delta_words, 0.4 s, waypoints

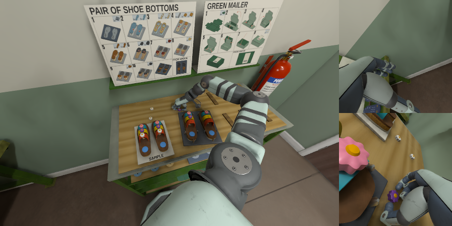R 65 567 510, -1 100 1, -100 -1 6, 18, tips 14 18 91, 14 61 91, 5 37 62, -9 34 55. L -529 347 -16, 0 100 0, 66 0 -75, 81, tips 13 10 103, 18 -89 104, 3 -89 105, -11 -90 102. Base. Head -41 49. Camera 1453, 0 76 65, 100 0 0

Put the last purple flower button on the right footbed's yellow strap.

R down 1 tipaway 0 close 7t501505500i500495500m500500500r500500500 L tipaway 0
